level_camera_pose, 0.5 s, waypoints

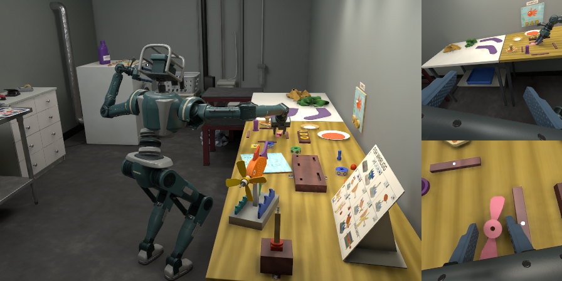R 400 686 2165, 4 82 57, 100 -1 -5, 46. L -408 368 2489, 95 27 12, -1 44 -90, 110. Base. Camera 709, -1 32 95, 100 3 0
R600671791504582557600499495046 L398592872595527512499544410110 B500500500

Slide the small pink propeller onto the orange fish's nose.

R600673791
